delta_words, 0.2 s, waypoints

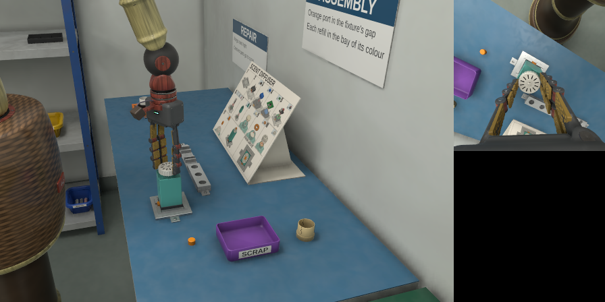R -150 533 987, 0 100 0, -75 0 66, 49. Base. Camera 670, 0 45 89, 100 -1 0

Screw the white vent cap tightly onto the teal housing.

R down 2 cw 29 close 4 B500500500
